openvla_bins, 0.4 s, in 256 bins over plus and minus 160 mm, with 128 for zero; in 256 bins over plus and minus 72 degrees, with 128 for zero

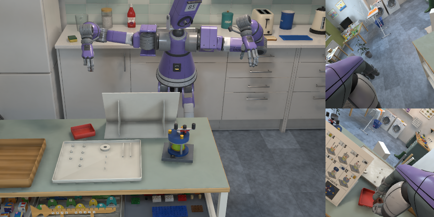R -412 -230 2224, -2 88 47, 13 47 -87, 6, tips 15 37 124, 24 56 125, 6 58 125, -10 43 56. L 468 -266 2172, -2 89 46, -31 -45 84, 96, tips 15 12 123, 21 -106 124, 4 -106 125, -13 -107 122. Base. Camera 1169, 2 -88 -47

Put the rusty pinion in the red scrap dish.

128 128 128 128 128 128 0 128 128 128 128 128 128 128 128 128 128 128 128 128 128 128 128 128 128 255 128 128 128 128 128 128 128 128 128 128 128 128 135 103 135
